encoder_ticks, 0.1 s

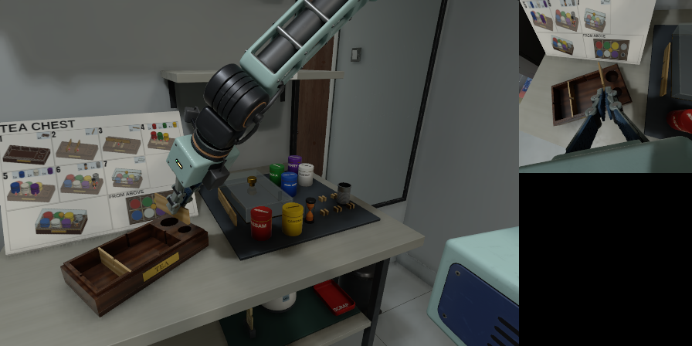R joints 4 61 57 118 52 -45 102, 488 381 131, 52 36 -78, 57 -82 0, 3. Torso joints 436. Camera -45 353 393, 90 -24 -36, -26 -97 0
2095,2747,2701,3389,2638,1533,3214,3,436

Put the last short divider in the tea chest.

2033,2772,2691,3341,2650,1534,3194,0,436
